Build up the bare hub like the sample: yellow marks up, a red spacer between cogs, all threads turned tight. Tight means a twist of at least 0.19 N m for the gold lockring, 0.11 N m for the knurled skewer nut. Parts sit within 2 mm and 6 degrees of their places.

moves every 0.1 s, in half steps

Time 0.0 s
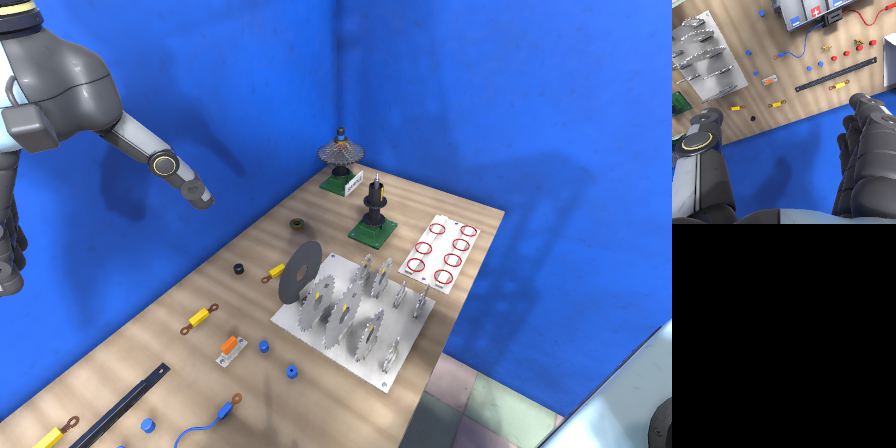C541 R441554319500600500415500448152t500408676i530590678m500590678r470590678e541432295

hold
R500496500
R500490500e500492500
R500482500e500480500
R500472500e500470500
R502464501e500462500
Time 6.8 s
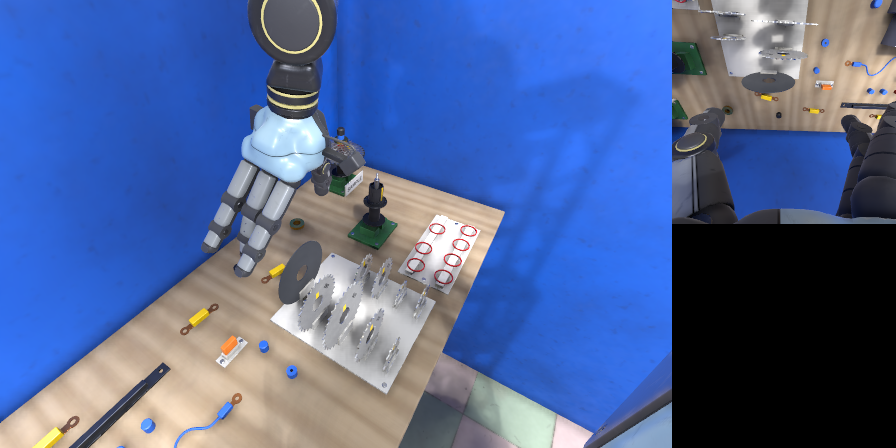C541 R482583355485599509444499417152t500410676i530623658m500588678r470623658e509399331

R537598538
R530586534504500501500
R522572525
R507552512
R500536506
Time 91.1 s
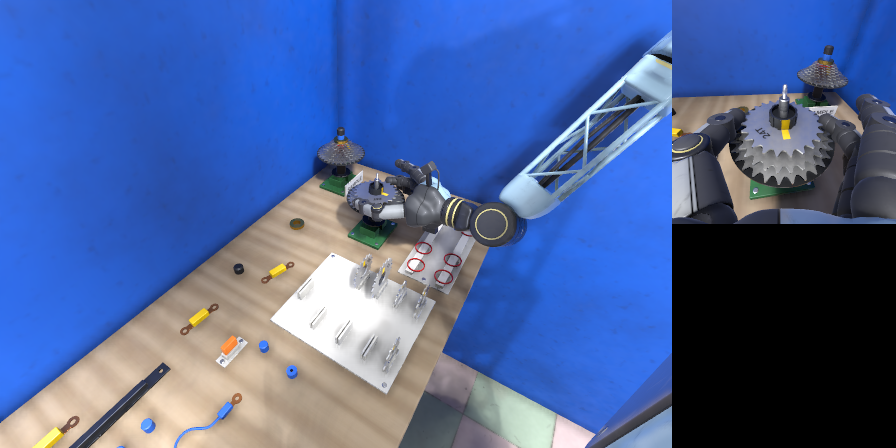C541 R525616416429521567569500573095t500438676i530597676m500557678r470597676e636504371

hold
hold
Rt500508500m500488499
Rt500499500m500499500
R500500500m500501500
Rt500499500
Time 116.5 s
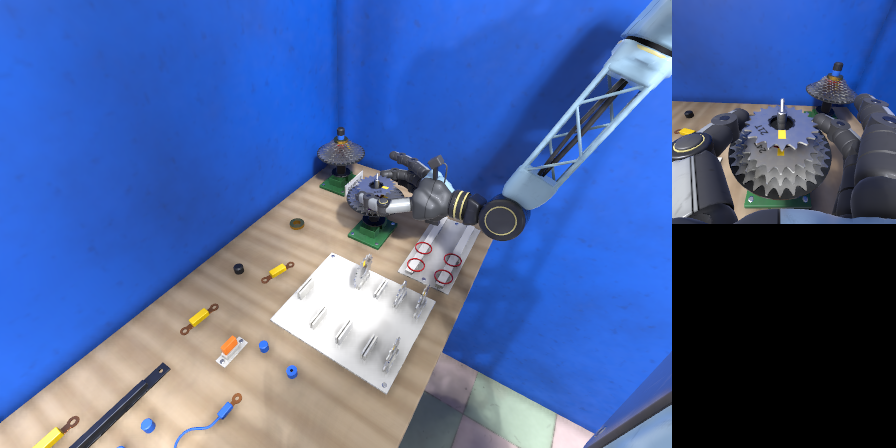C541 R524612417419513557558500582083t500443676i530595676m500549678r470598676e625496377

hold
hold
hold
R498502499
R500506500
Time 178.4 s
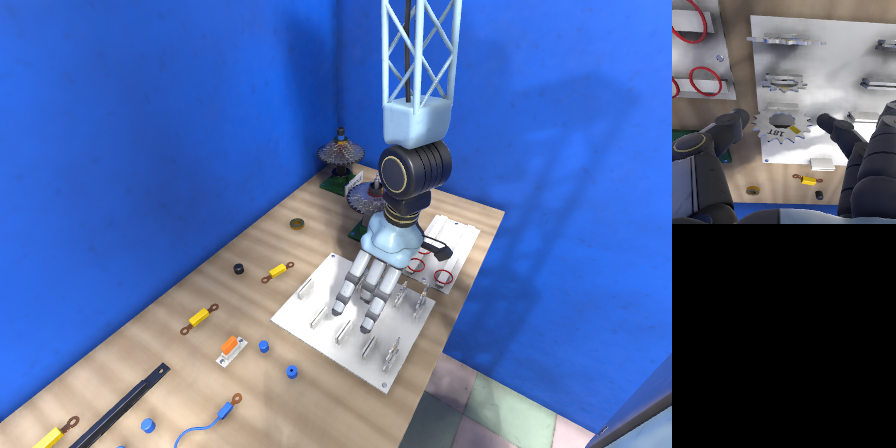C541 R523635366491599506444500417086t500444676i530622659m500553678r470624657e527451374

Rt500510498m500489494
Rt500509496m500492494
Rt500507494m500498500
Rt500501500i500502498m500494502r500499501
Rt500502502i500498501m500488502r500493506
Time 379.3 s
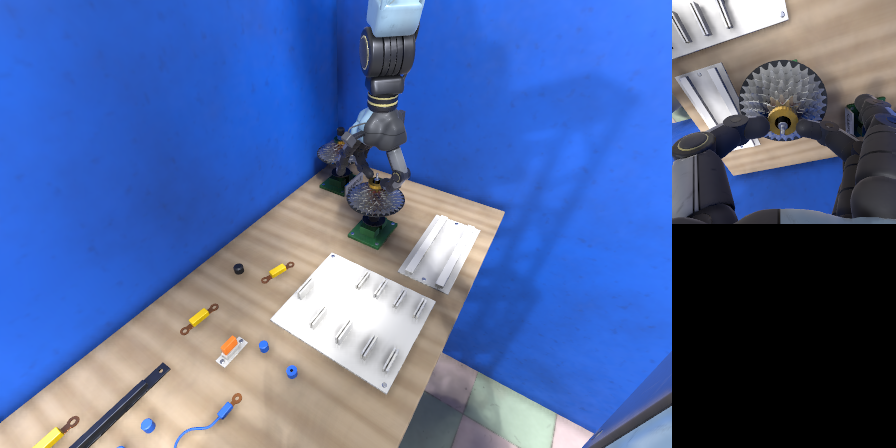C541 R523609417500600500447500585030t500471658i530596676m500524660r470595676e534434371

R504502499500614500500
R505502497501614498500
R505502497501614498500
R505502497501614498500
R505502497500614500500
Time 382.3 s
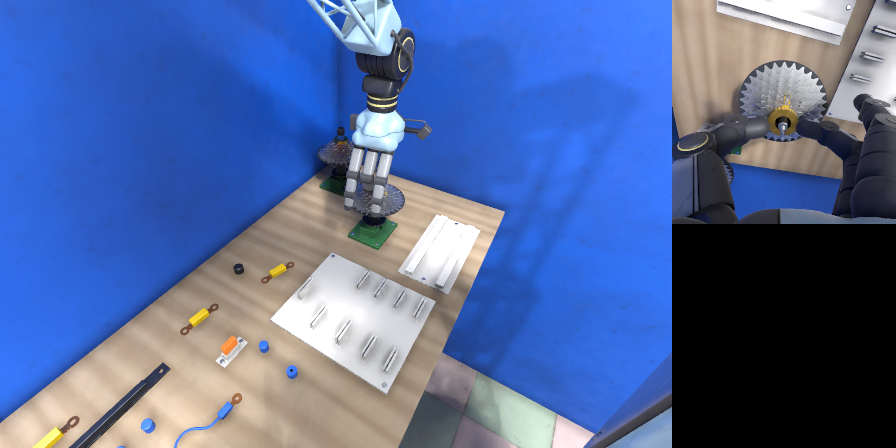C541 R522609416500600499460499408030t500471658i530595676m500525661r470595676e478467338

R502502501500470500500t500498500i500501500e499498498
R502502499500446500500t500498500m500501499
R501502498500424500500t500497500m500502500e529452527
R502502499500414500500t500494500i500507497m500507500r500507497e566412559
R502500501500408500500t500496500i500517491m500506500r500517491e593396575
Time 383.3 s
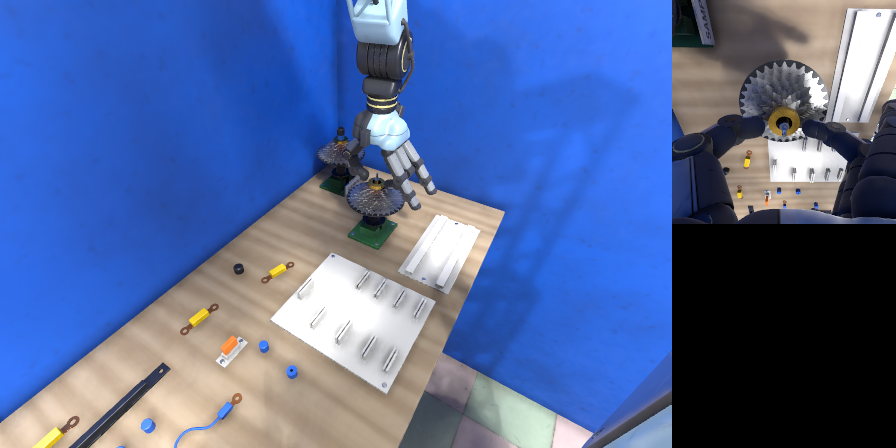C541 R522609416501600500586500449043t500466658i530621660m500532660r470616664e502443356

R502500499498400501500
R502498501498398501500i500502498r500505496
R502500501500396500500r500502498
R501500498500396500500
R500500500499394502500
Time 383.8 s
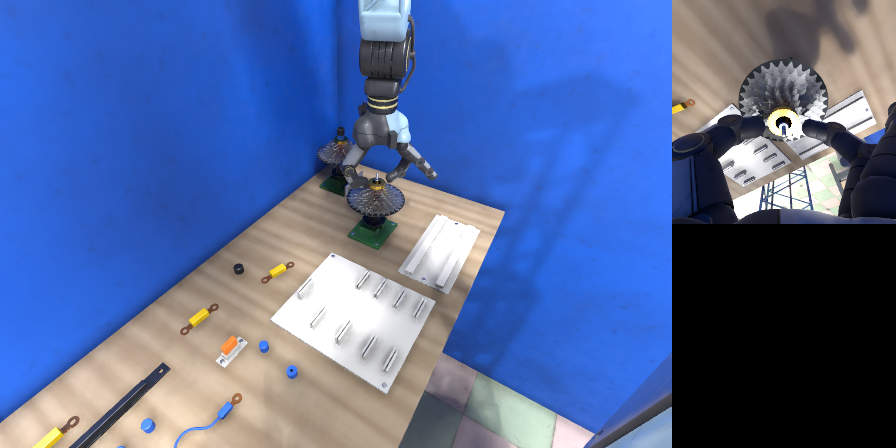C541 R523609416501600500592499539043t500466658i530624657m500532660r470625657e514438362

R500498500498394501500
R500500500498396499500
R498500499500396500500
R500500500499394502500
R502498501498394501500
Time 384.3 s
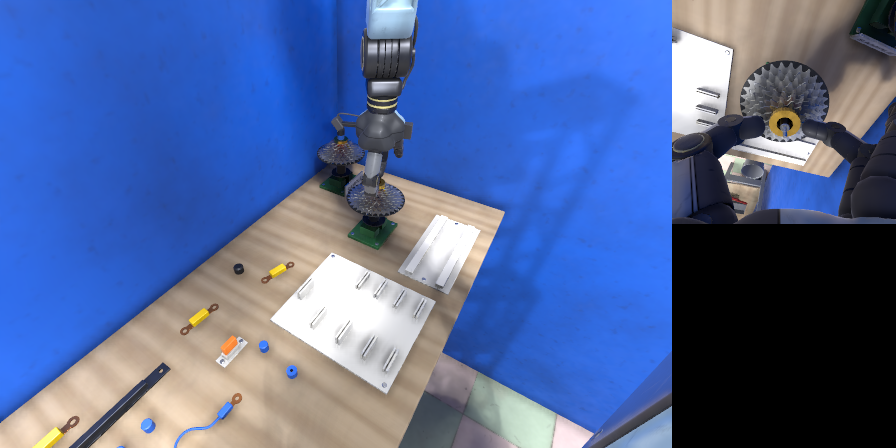C541 R523609416500600500521500598043t500466658i530624657m500532660r470625657e527435368

R502500501498396501500
R499500498500396500500
R501500498500396500500
R502500501500396500500
R502500501498396501500
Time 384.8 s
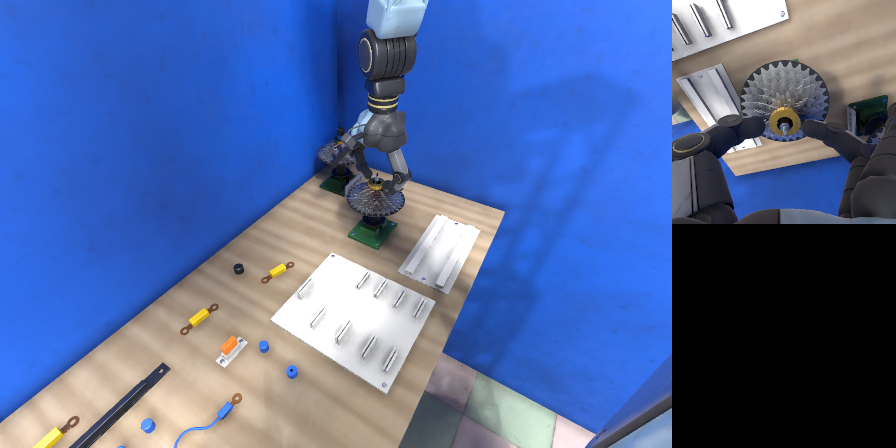C541 R523609416500600500433500574043t500466658i530624657m500532660r470625657e538434372

R500500500498394501500
R500500500500394500500
R500500500500396500500
R498500499500396500500e540504512
R500500500499396502500
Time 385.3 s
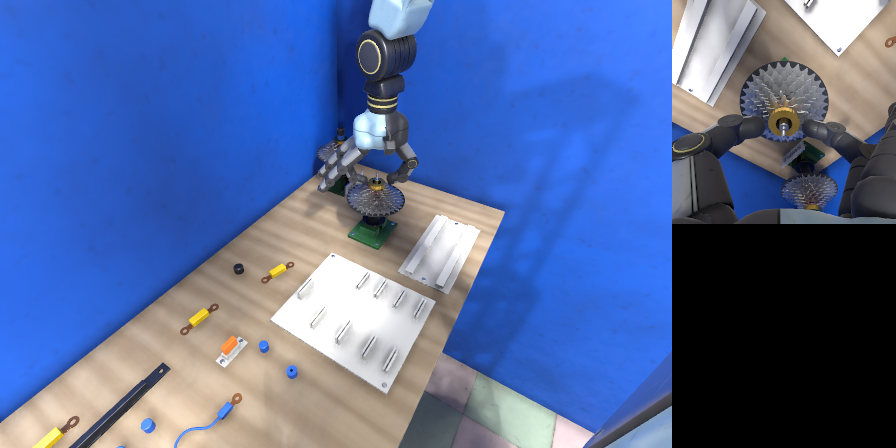C541 R523609416500600500401501487043t500466658i530624657m500532660r470625657e549435376

R501500498499396502500
R502500501500396500500
R500500500500400500500
R500500500500418500500
R500500500500442500500
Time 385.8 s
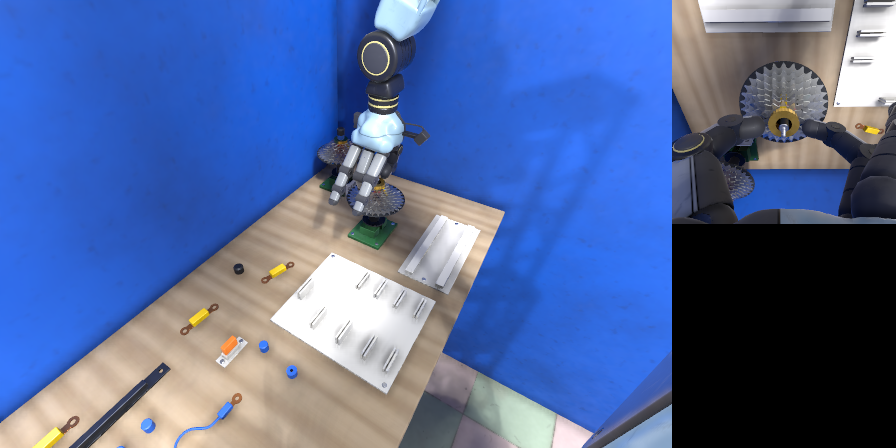C541 R523609416500600500444500417043t500466658i530624657m500532660r470625657e562437380

R500500500500470500500
hold
hold
hold
R498500499500504500500t500504500m500498500
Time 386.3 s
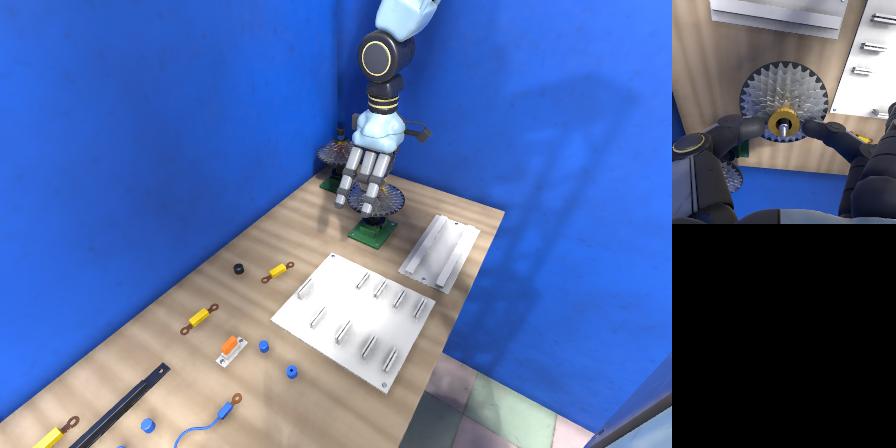C541 R523609416500600500451500413042t500466658i530624657m500532660r470625657e564438380

R499498498t500506500m500495500
R499498498500506500500t500506500m500495500
R499498498500506500500m500495500
R498500499500506500500t500500499m500495500
R500500500500510500500t500498500m500495500
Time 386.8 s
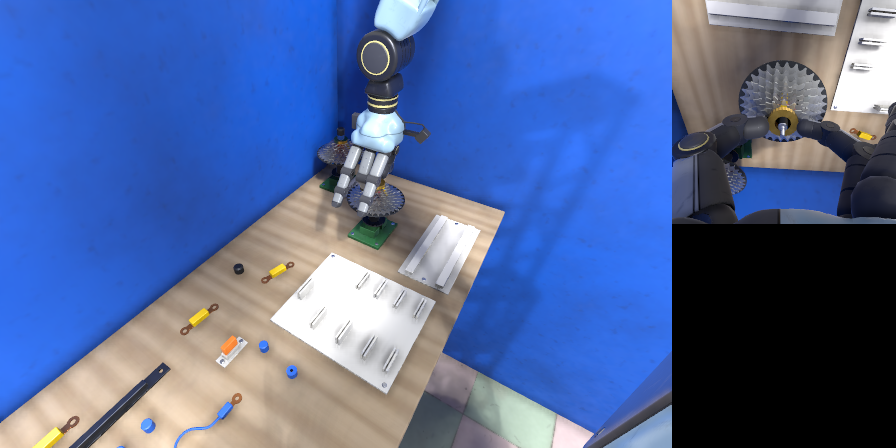C541 R523609416500600500446500416031t500470658i530624657m500525660r470625657e563437380

R500500500500530500500t500501499i500499501m500498499r500499501
R500500500500556500500t500502499i500495504m500497498r500495504
R499500502500582500500i500494505m500497498r500494505
R499500502500600500500t500504498i500494505m500495498r500493505
R499500502500610500500t500505499i500495504m500494498r500493506
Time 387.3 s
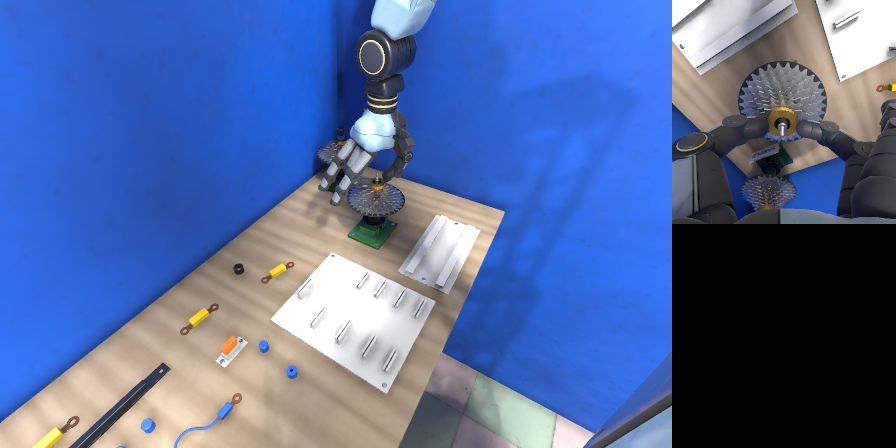C541 R523609416500600500406500466031t500470658i530618662m500524659r470618662e555436378

R500500500500612500500i500494505m500493498r500493505
R500500500500610500500t500506498i500493505m500492497r500493505
R500500500500610500500i500492505m500491497
R502502501501610498500t500507497i500494504m500490496r500494504
R502502501501610498500i500494504m500489496r500494504
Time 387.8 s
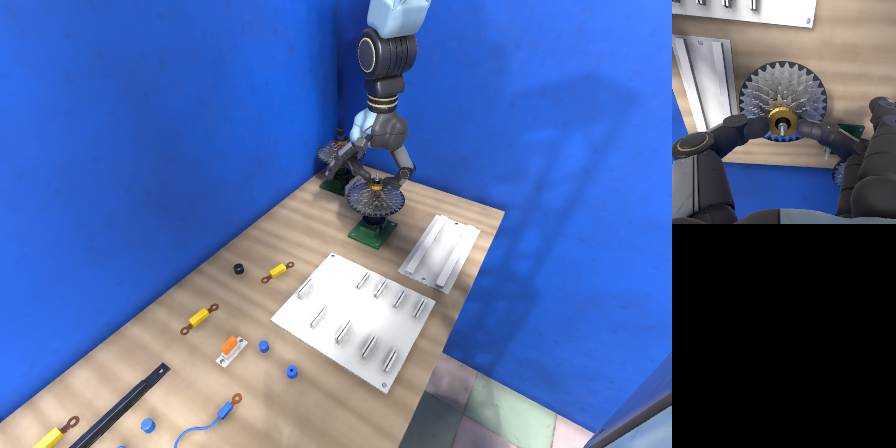C541 R522609417500600500421500561030t500471658i530609669m500525660r470609669e543434374

R502502501500610500500i500495503m500488495r500494504
R502502501500610500500t500508497i500494503m500487495r500495503
R502502499501610498500i500495503r500495502
R502502499501610498500t500509496i500495503m500486494r500496502
R502502499500610500500i500495503m500485494r500495502
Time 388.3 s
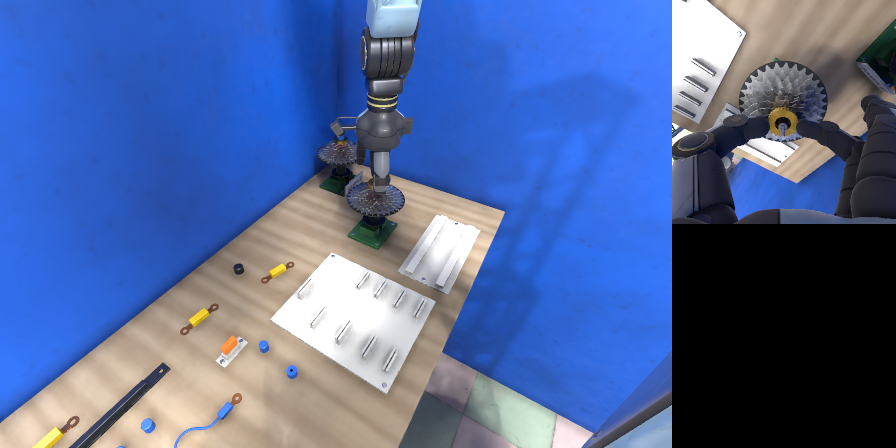C541 R523609417500600500509500600030t500471658i530601673m500525660r470602673e531434370

R502502499500610500500t500510495i500495502m500484493r500495502e448508478
R503502497501610498500
R503502497501610498500i500497501r500496502
R503502497501610498500
R503502497500610500500
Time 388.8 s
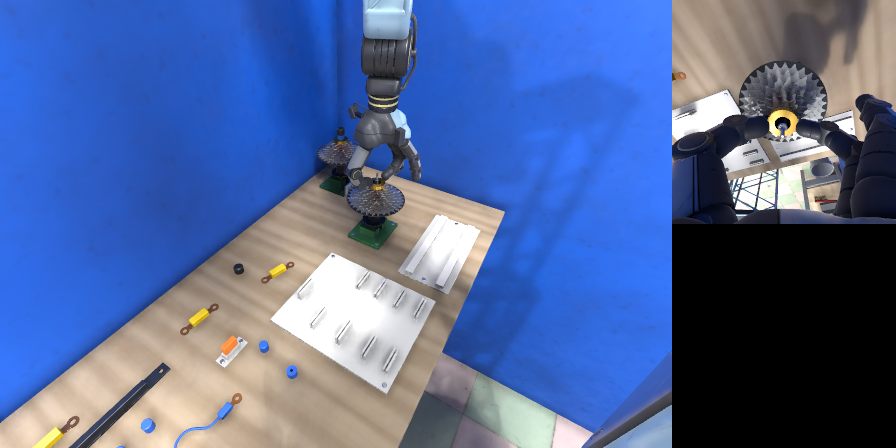C541 R523609417500600500588500547030t500471658i530596675m500524660r470596676e518437364

R501502496500608500500i500498501
R501502496501606498500
R501502496501602498500
R499502496501600498500
R499502496500598500500
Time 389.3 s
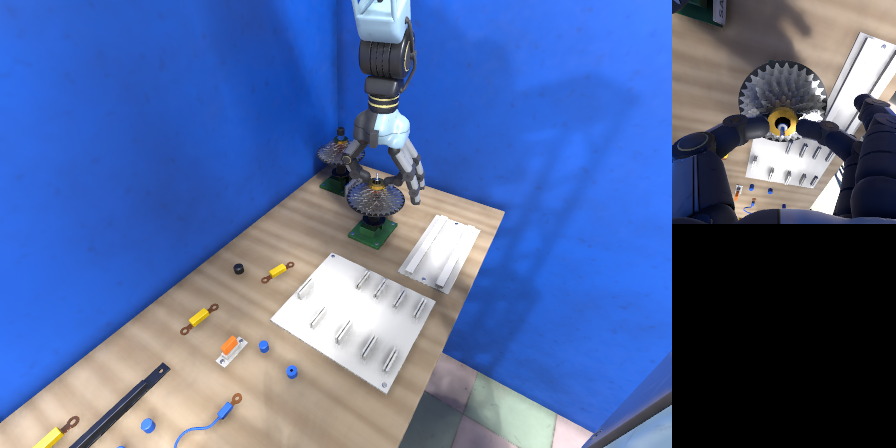C541 R523609416500600500590500456030t500471658i530595676m500524660r470595676e506442358

R499502496500598500500
R499502498501596498500
R499502498501594498500
R499502498500592500500e449538468
R499502498500592500500e425562449
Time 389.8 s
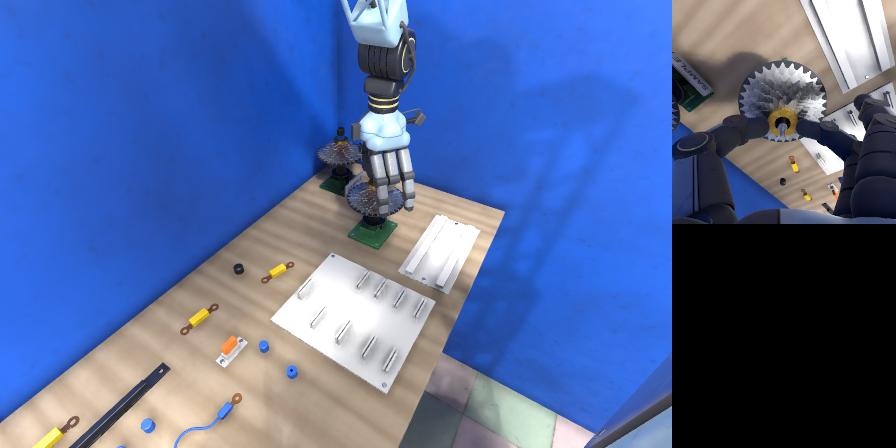C541 R523609416499600500525500403030t500471658i530595676m500524660r470595676e495448351

R499502498501592498500e411588434
R499502498501582498500e421590435
R498500499501566498500e454558459
R500500500500544500500e480526482
hold
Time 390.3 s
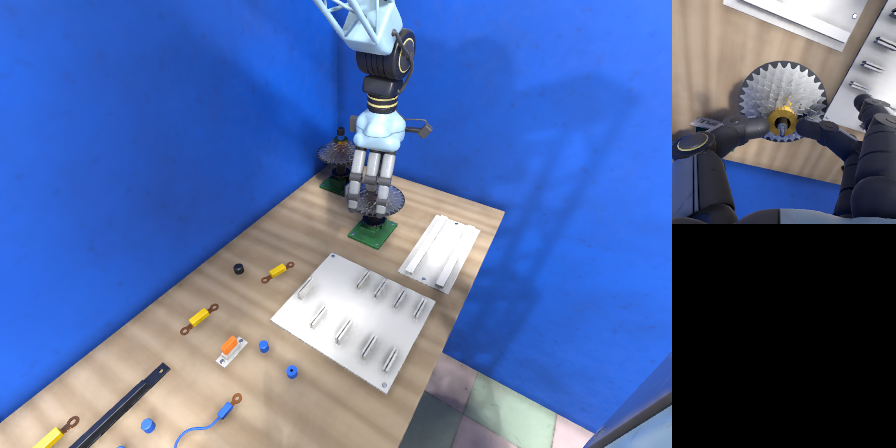C541 R522609416500600500467500406030t500471658i530595676m500524660r470595676e480464340

hold
Rm500486493
R500500500500498500500t500505498m500493497
R500500500500496500500t500499500m500499500
R499500502500494500500m500501500
R501502502500488500500t500499500
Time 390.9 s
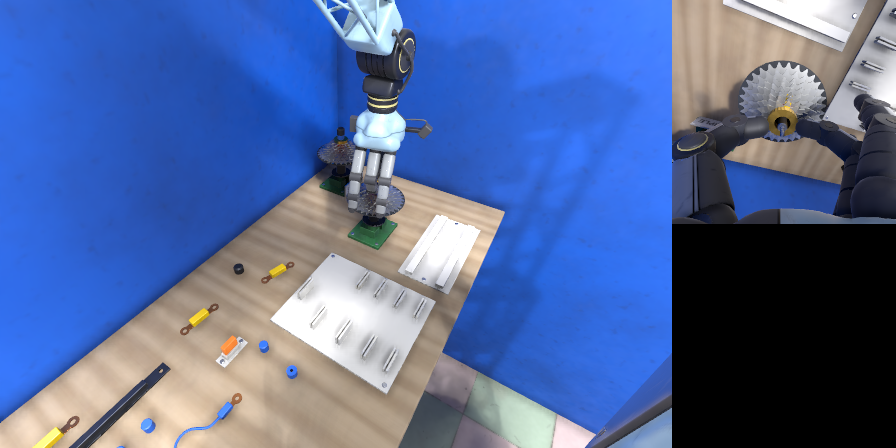C541 R522609416500600500469500405031t500470658i530595676m500524660r470595676e480464340

R501502502500468500500t500498500m500502500
R502500501500444500500t500497500m500502500
R502500499500424500500t500494500i500504498m500507500r500504498e533454529
R501502498500412500500t500496500i500515492m500508500r500515492e567420555
R502500501500408500500t500498500i500517491m500505500r500517491e592406569
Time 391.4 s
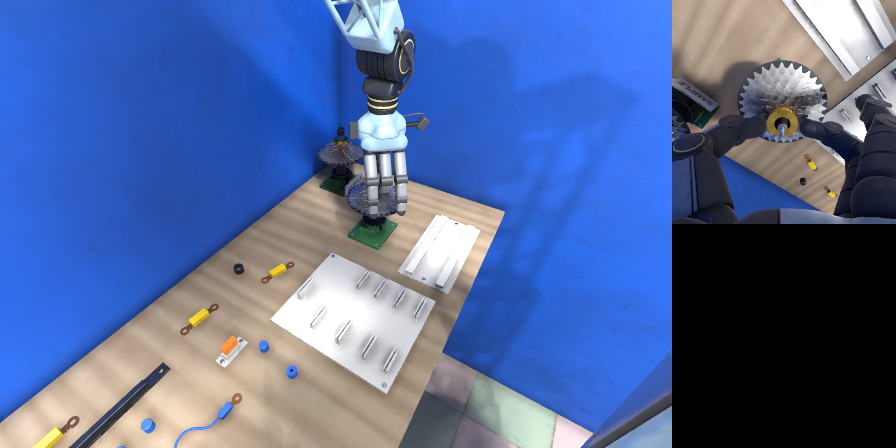C541 R523610416500600500521500402041t500466658i530599674m500531660r470600674e487456346

R501498502498406499500i500516490m500501500r500516490e581432557
R498496501498406499500i500515490r500514490
R496498499498406499500t500501500i500513491r500512490
R498500499499406502500i500509493r500509493
R504500501499406502500
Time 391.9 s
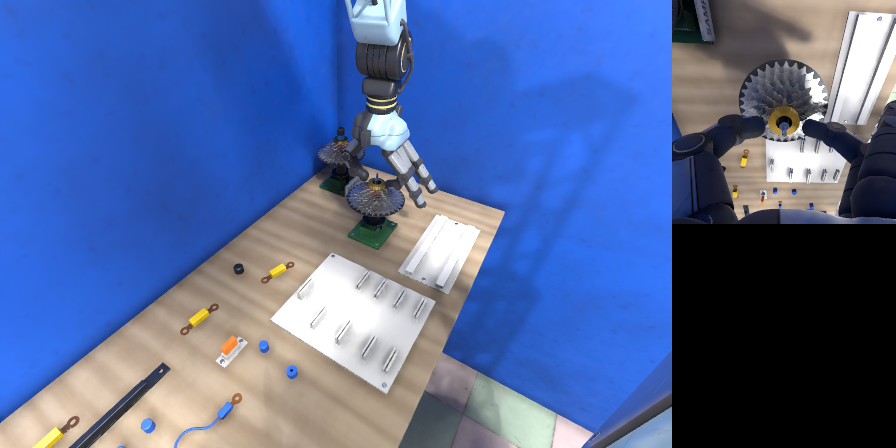C541 R522609416500600500587500452043t500466658i530623659m500532660r470622659e503443356

R502500501499404502500i500502498r500503498
R499500498498400499500e538480520
R499500498498396499500
R500500500500394500500i500503497
R501498502499392502500
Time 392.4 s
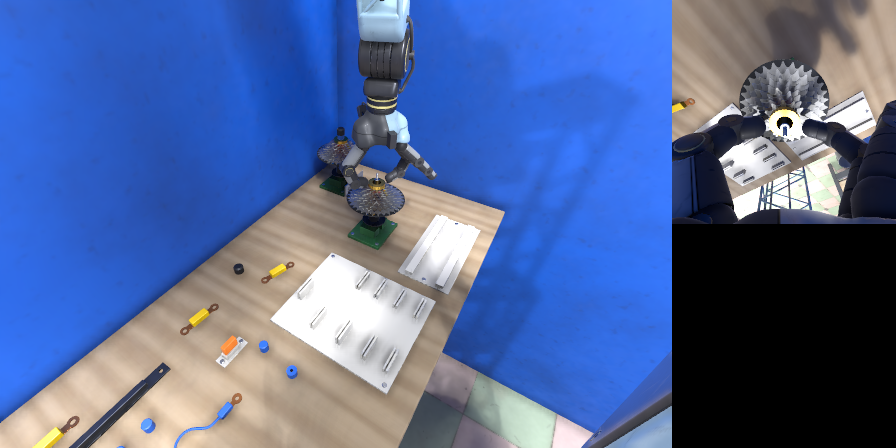C541 R523609416501600500592499540042t500466658i530622659m500532660r470625657e514438363

R502498501498388501500
R500500500498388499500
R500500500500388500500
R501500498499388502500
R502498499498388501500
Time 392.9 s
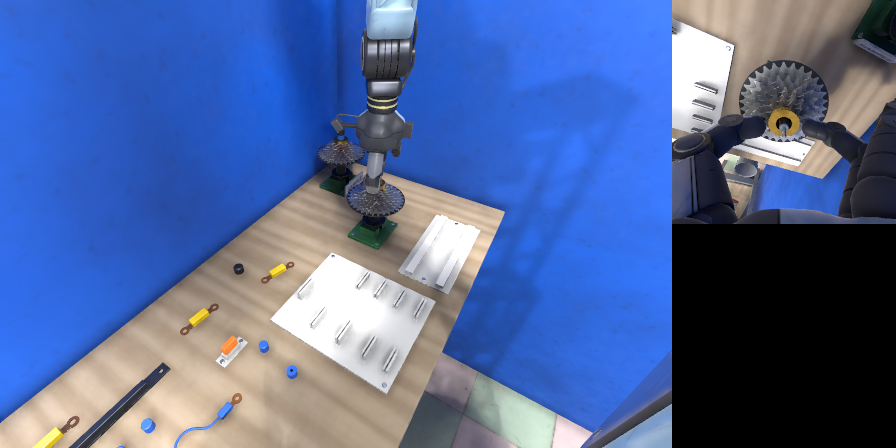C541 R523609416500600500514500599042t500466658i530622659m500532660r470625657e528435369

R500500500498388499500
R498500501500388500500
R500500500499390502500
R502500499498390501500
R502500499498388499500e542502514
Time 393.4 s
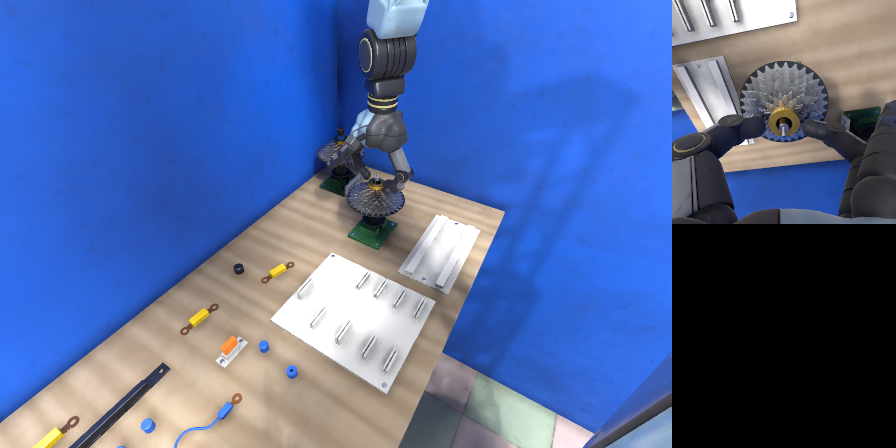C541 R523609416500600500424500565042t500466658i530622659m500532660r470625657e540434373

R498500499500388500500
R498500499499388502500
R502500501499388502500
R504500501500388500500
R500500500500388500500
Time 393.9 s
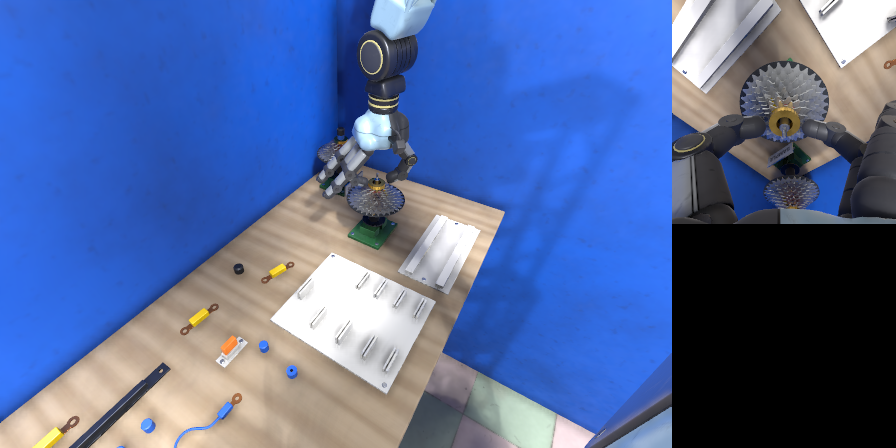C541 R523609416500600500405500468042t500466658i530622659m500532660r470625657e552435377

R496500499500388500500e548510514
R500500500500390500500
R502500501499390502500
R500500500499398502500
R500500500500418500500
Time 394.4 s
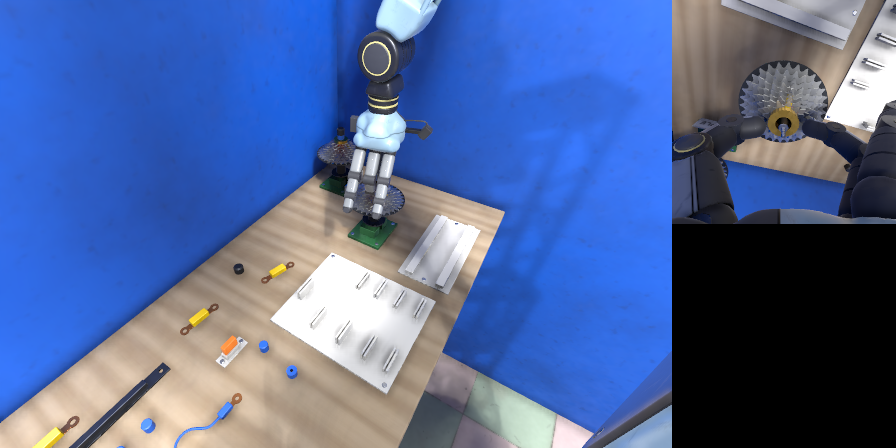C541 R523609416500600500474500403042t500466658i530622659m500532660r470625657e566439381

R500500500500448500500
R498500499500476500500
hold
hold
R501500498500504500500t500502500i500503498m500498500
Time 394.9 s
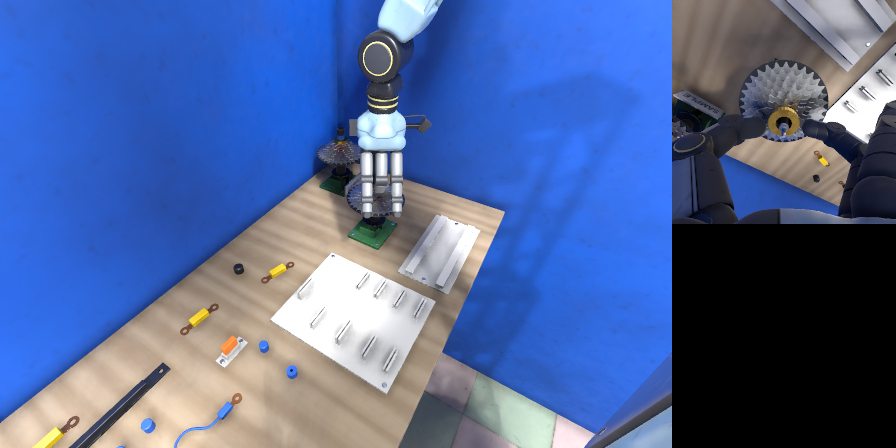C541 R523609416500600500499500400042t500466658i530622659m500532660r470625657e570440381

R501500498500506500500t500506500m500495500
R501498498500508500500m500495500
R501498498500506500500t500505500m500495500
R501498498500506500500t500500499m500495500
R501500498500510500500t500498500m500495500
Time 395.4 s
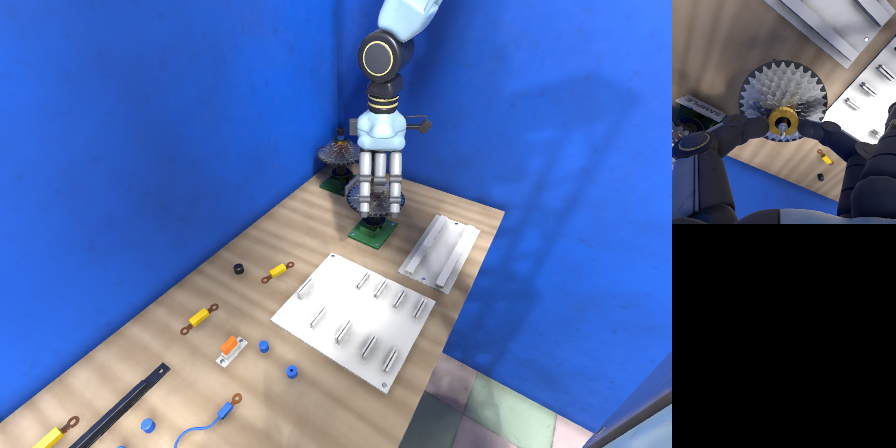C541 R523609416500600500493500400032t500470659i530624657m500526660r470625657e569439381

R501500498500530500500t500501499i500499501m500497499r500499501
R498500499500554500500t500504498i500494505m500496497r500496504
R498500501500580500500t500503498i500493506m500497498r500495504
R498500501500598500500t500505498i500493506m500495498r500495504
R498500501500606500500i500493505m500493498r500497503
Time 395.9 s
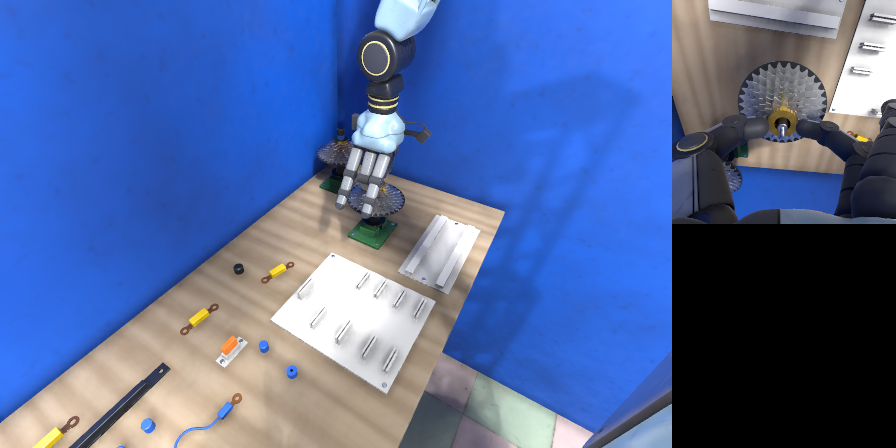C541 R523609416500600500442500418031t500470658i530618662m500524660r470617663e561437379

R498500501500608500500t500505498i500493505r500499500
R499500502500608500500t500506498i500494504m500492497r500500499
R499500502501608498500i500494504m500491497r500498501
R501500502501608498500t500507497i500494504m500490496r500492505
R502500501501608498500i500494504m500489495
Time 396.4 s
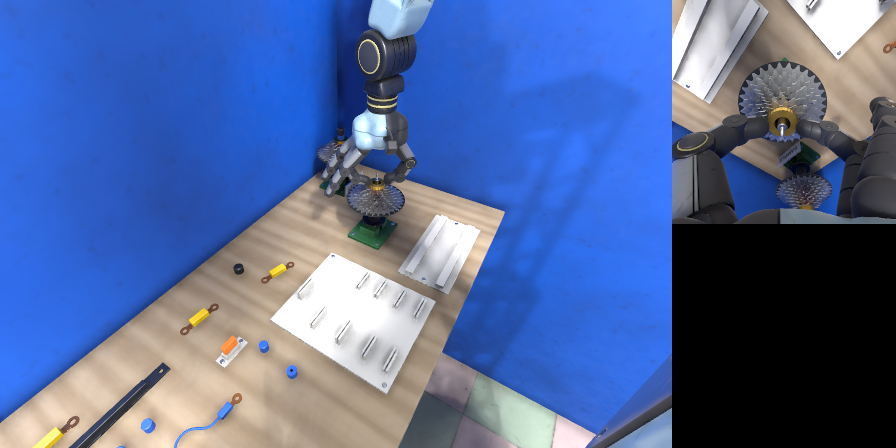C541 R522609416500600500400500502030t500471658i530609669m500524660r470614665e548435376

R502500501500608500500t500508497i500494503m500488495r500492505
R502500501500608500500t500509496i500495503m500487494r500493504
R502500501500608500500i500495503m500486494r500493504
R502500501501608498500t500509496i500496502r500493504
R502500499501608498500t500510496i500495502m500485493r500494503
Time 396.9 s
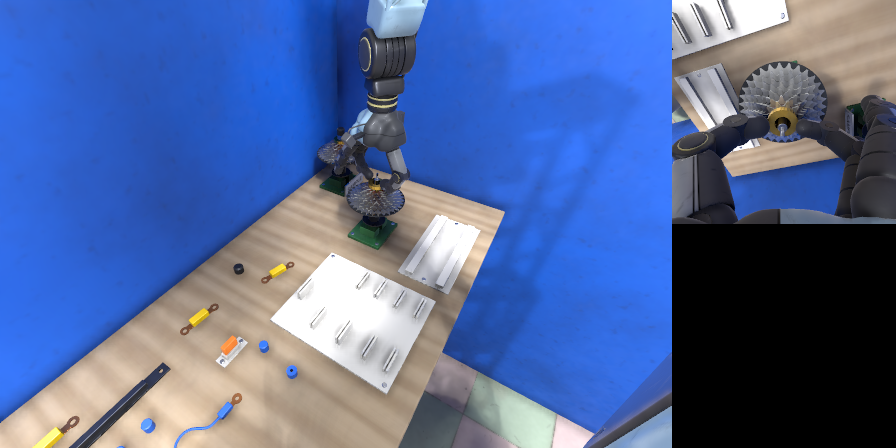C541 R522609417500600500446500584030t500471658i530601673m500524660r470602672e537434372

R504500499501608498500i500495502m500484493r500495503
R504500499500608500500i500496502r500495502
R504500499500606500500
R503502497501606498500e446510478
R503502497501608498500
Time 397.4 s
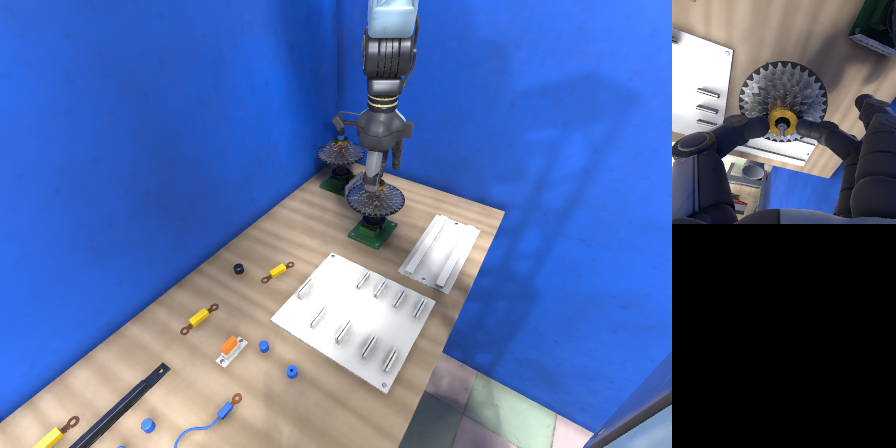C541 R523609417500600500539500592030t500471659i530596676m500524660r470595676e525435368

R503502497501608498500
R503502497500608500500
R504502495501608498500
R502502494501608498500
R502502494501606498500
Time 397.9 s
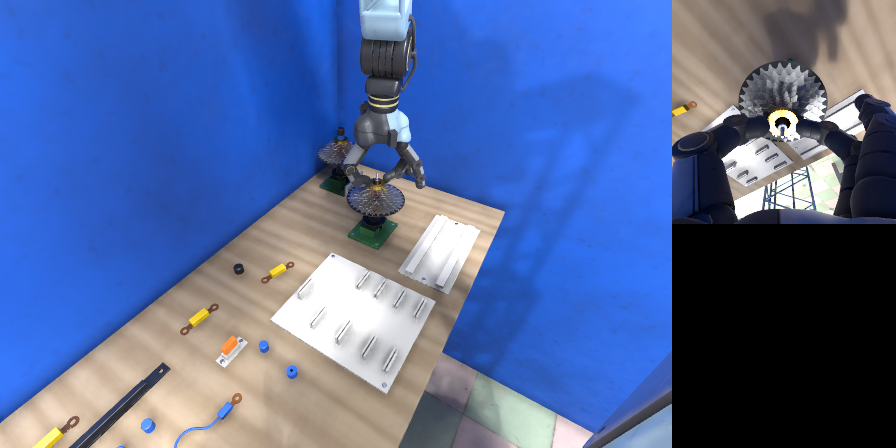C541 R523609417500600500598500518030t500471659i530596676m500524661r470595675e512439362

R501502496501602498500
R501502496501600498500
R499502496501598498500e450526471
R499502496500592500500
R499502496500582500500
